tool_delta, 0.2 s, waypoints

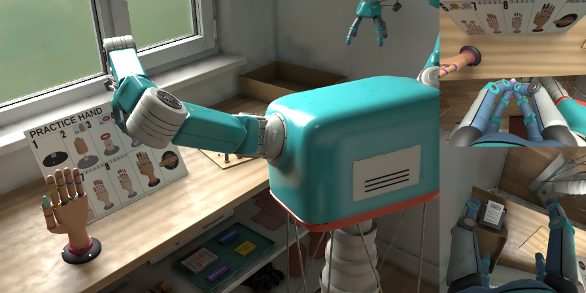R 468 469 1642, 0 100 0, -94 0 -35, 126, tips 0 -73 123, 72 0 123, 0 72 123, -72 0 123. L -257 531 1136, 0 100 1, 7 -1 100, 0, tips 0 5 121, 6 0 122, 0 -7 122, -7 0 122. Base. Camera 797, -3 46 89, 100 7 0

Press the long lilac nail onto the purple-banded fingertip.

R500500500500500500500 L533462484501501498500t500471473i461500453m500540453r539500454 B500500500
